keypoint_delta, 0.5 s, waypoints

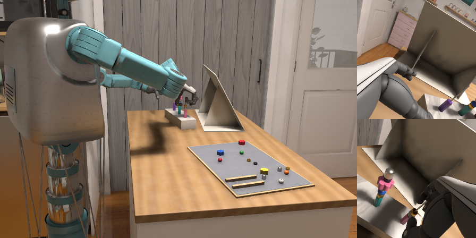R 42 362 1531, -6 99 16, 94 0 34, 20, tips 17 22 107, 17 72 108, 6 44 73. L -56 368 1757, 48 37 -80, -82 -12 -55, 96, tips 15 12 123, 21 -106 124, 4 -106 125. Base. Camera 463, 0 27 96, 100 -2 0

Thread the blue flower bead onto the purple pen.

R500450500504499502496499499t500500500i500500500m500500500 L500500500t500500500 B500500500
